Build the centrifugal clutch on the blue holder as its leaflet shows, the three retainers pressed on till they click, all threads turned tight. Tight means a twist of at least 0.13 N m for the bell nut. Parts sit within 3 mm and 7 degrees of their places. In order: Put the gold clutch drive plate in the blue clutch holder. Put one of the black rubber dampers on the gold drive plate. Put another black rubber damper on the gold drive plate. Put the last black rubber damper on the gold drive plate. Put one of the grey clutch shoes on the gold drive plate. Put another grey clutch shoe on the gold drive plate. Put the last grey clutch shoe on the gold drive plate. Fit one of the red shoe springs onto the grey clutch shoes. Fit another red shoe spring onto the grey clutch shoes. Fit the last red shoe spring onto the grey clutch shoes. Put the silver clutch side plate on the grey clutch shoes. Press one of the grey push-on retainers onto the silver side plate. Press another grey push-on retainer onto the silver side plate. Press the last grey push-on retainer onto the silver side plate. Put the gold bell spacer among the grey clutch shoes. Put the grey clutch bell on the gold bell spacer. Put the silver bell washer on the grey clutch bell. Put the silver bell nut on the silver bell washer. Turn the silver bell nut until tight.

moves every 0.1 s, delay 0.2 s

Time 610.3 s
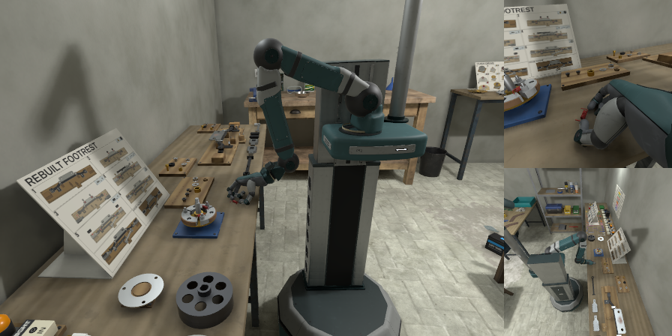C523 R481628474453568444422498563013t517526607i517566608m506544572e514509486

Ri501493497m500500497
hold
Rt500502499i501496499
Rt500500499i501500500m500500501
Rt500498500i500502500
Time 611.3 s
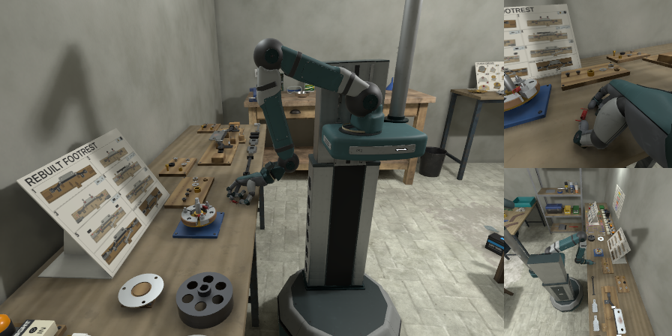C523 R481628474453568444422498563018t517523607i517570608m506544569e514509486

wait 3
R499501500
hold
hold
Rt499500500
hold
hold
R500500499501499499500
R500500499502499498500i500500499
R499499500503498498500
R499499500503498498500
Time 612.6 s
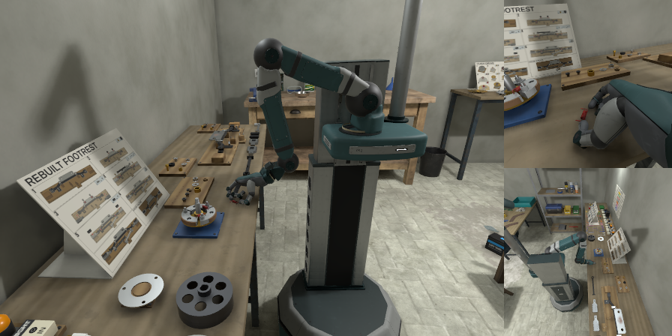C523 R481628474454569444422499562018t517524606i517570608m506544571e514508486

R500499500502498498500
R500499500502498498500m500500501
R499499500503498498500m500500502
R499499500502498498500
R500500500501499499500m500500502
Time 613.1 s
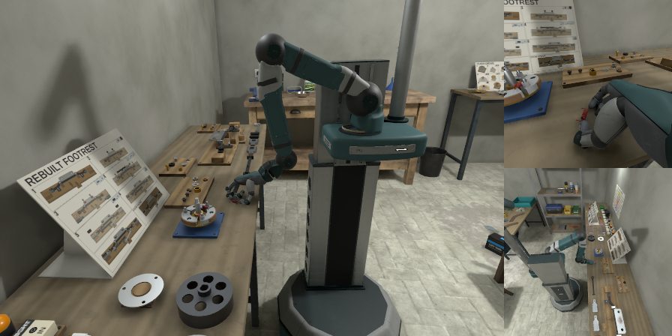C523 R481628474458573446420499560018t517524606i517570607m506544572e516504486

hold
R500501500
hold
hold
hold
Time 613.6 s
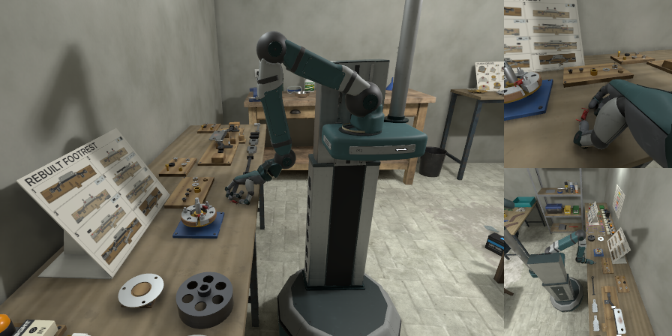C523 R481628474460575447419499559018t517524606i517570607m506544574e516504486

hold
Rt501505500i501495501
R500500500
Ri500495500
Rt500501500i500499500
Rt500500499i500497498
Rt500502498i501495497m500500497
Rt500503498i501494497
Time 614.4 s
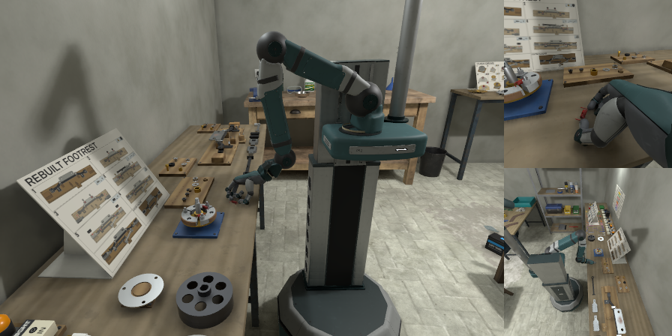C523 R481628474460575447419499559013t517527607i517567608m506544574e516504486

Rt500505498i501494498m500500497
Rm500500497
Rm500500497
Rm500500497
hold
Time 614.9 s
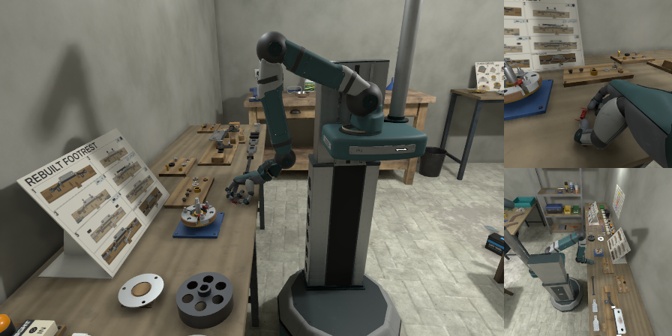C523 R481628474460575447419499559013t517527607i517566608m506544569e516504486

Rm500500497
R500498500
R500495500
R500493500m500500497
R500492500
R500493500
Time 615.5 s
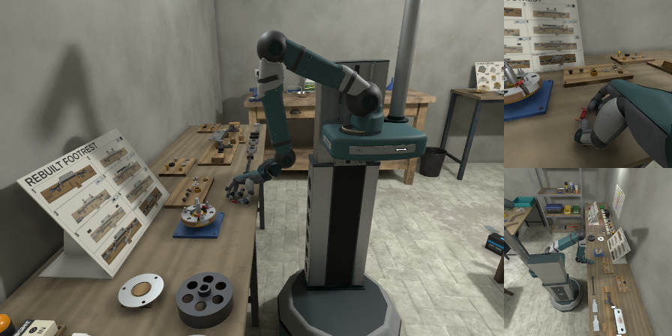C523 R481627474460575447419499559013t517527607i517566608m506544566e517502486

Rm500501499
hold
hold
hold
hold
hold
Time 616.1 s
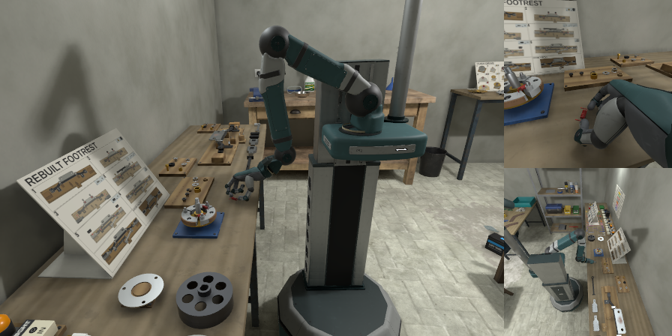C523 R481625474460575447419499559014t517527607i517566608m506545563e518500486

hold
R499492500
R497483500
R495476501
R494472501
R494469500
R494470500500500500500
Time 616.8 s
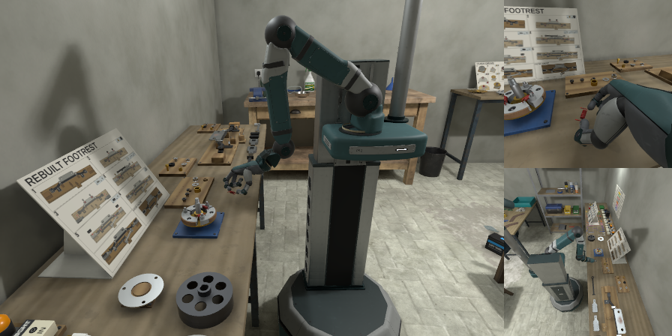C523 R479615474460575447419499559014t517527607i517566608m506545563e525491487

R494474500
R495479501
R496484500
R498489500
R499495500
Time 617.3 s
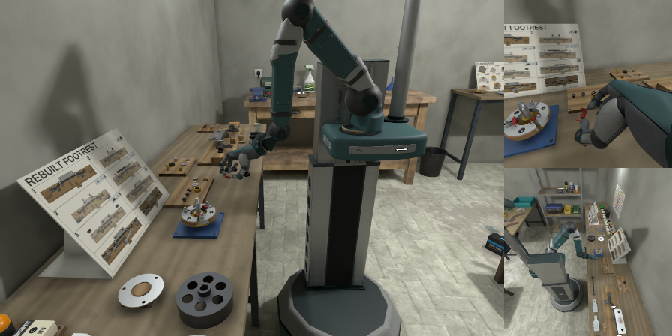C523 R476603474460575447419498559014t517527607i517566608m506545563e537479488

hold
hold
hold
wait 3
B498500500
B491500499
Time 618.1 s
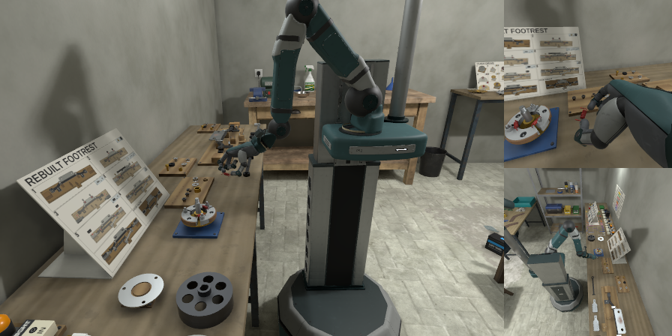C523 R476601474460575447419498559014t517527607i517566608m506545563e538478488

B481500498
B470500497
B461500497
B453500496
B445500495
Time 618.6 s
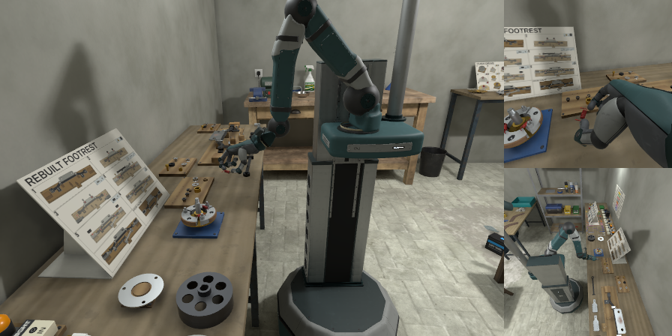C523 R476601482459575447420498560014t517527607i517566608m506545563e538478496

B440500494
B436500494
B432501493
B430501493
B431500495
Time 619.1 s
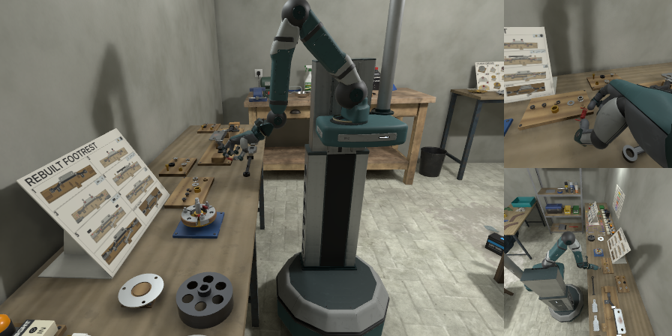C523 R476601518458575448421498561014t517527607i517566608m506545563e539478535

B434500496
B437500494
B441500494
B448500495
B456500496
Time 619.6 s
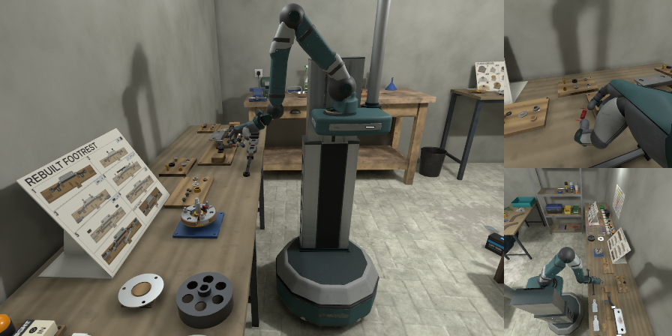C523 R477601553457575449422498563014t517527607i517566608m506545563e540478564

B465500497
B474500497
B484500498
hold
hold
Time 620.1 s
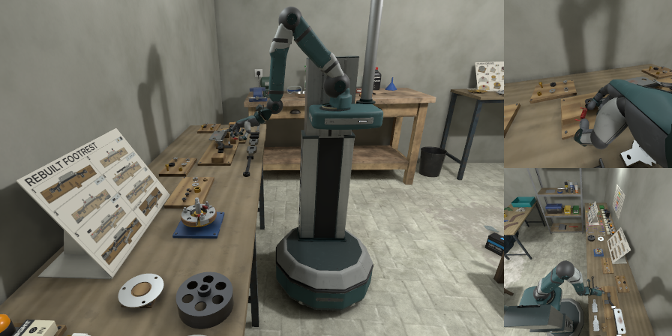C523 R479601578457575449423499564014t517527607i517566608m506545563e542478589

R500499497 B500500500
R498496493502496500500
R496491486505492500500
R493487476508489500500
R492484470509486501500
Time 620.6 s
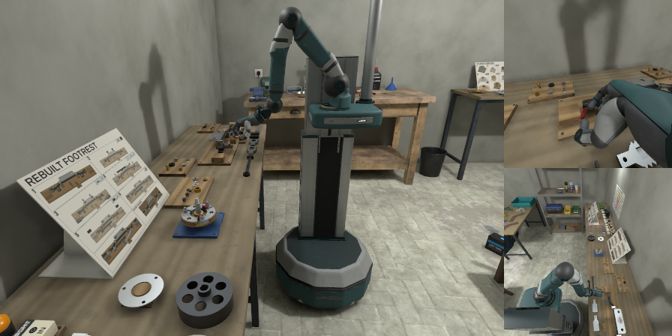C523 R478600577458576450421497561014t517527607i517566608m506545563e543477588

R492484468509485501500
R492484467509485501500
R492487466510485501500
R491490465510485502500
R491494465510485502500
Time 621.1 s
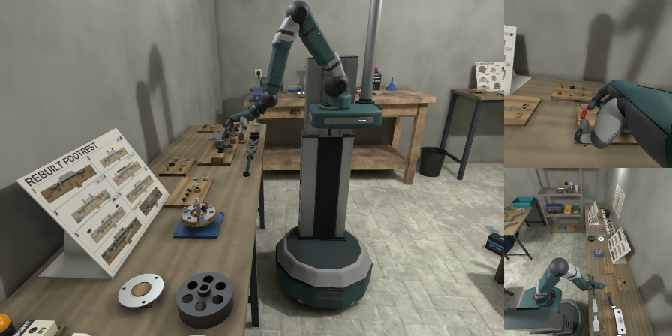C523 R475593563468583454409488541014t517527607i517566608m506545563e550473583

R492497465509485502500
R493498464509485503500
R492499464509485503500
R492500464510485503500
R492500464510486503500
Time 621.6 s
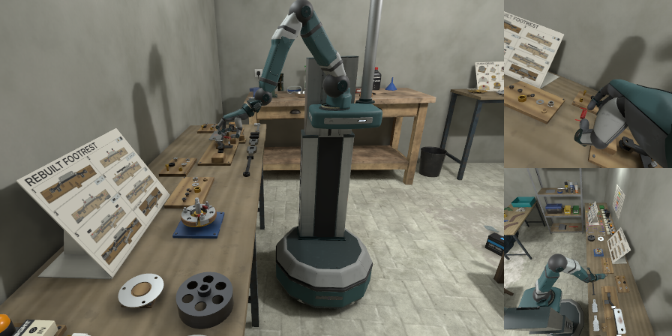C523 R470590543477590463403478508014t517527607i517566608m506545563e550474575

R492499464509486504500
R493499463509486504500
R493499463510486504500
R493500463510486505500
R492500463509486505500
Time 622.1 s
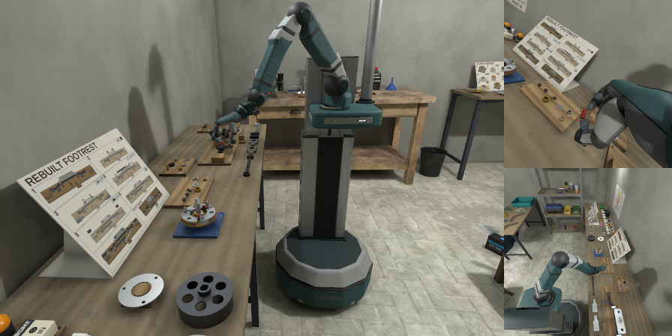C523 R466591525479595475406473477014t517527607i517566608m506545563e548477568

R493500463509486505500
R493499463509486505500
R493499464509487506500
R493500464508487506500
R493500463508487506500
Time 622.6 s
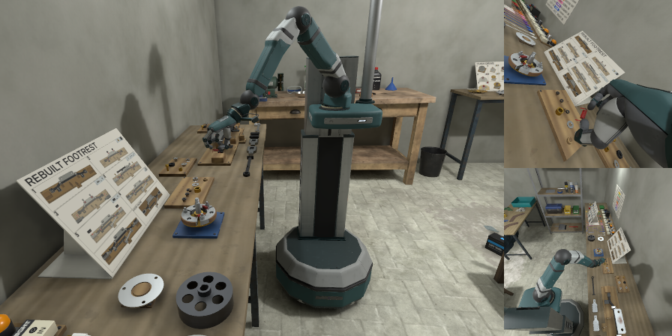C523 R461591506475596486419472449014t517527607i517566608m506545563e545482560

R493500463509487506500
R494500464509487506500
R494500464508487506500
R493500464508488507500
R493500464508488507500
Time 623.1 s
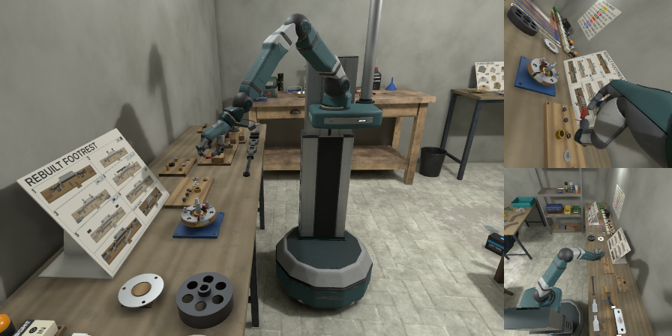C523 R457591487467594496437474427014t517527607i517566608m506545563e543490551

R494500464508488507500
R494501464508488507500
R493502464508488507500
R494504465508488507500
R494506465507489507500
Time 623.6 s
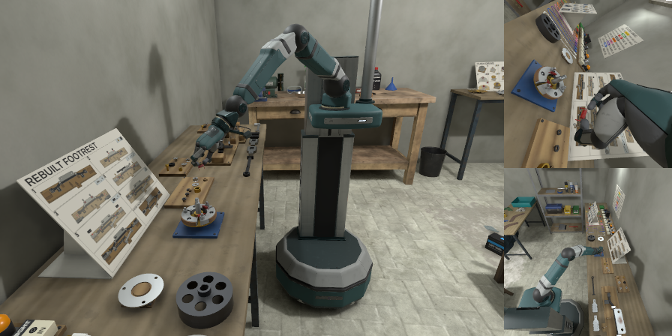C523 R453591468455589501459481411014t517527607i517566608m506545563e540500542

R494508465507489508500
R494509467507489508500
R495509470506490507500
R496507475505492505500
R497505481503494504500
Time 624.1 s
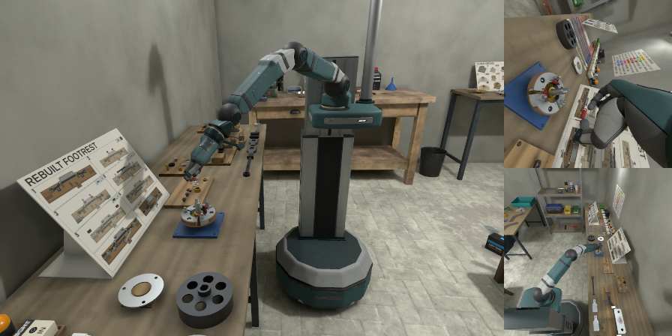C523 R449595450443582503481490402014t517527607i517566608m506545563e538516533

R498504486502496504500
R499502492501497502500
hold
hold
R500500500
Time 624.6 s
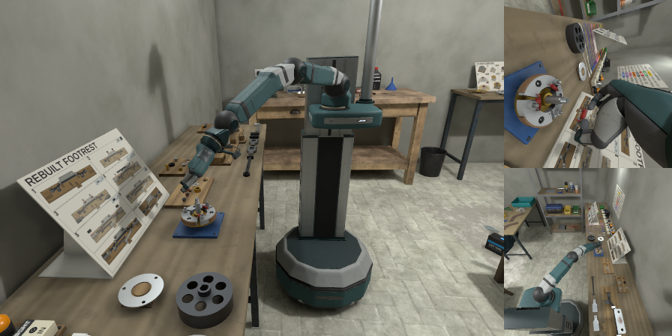C523 R447597442439579502489495401014t517527607i517566608m506545563e537525530

hold
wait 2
R500504499
R500510498500501499500
R499515498500501497500t499505498
R499519498500502497500
